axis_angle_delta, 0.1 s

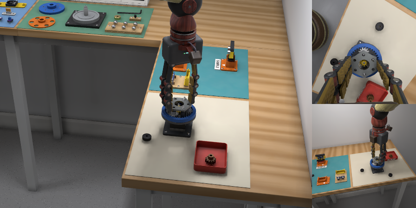R 716 231 98, 0 0 -100, 88 47 0, 57. Camera 754 -922 849, -7 83 -56, 99 10 2

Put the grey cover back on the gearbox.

position: 0.0 0.1 -0.4; rotation: 0.37 -0.92 -0.11 0.1; gripper: 5.0
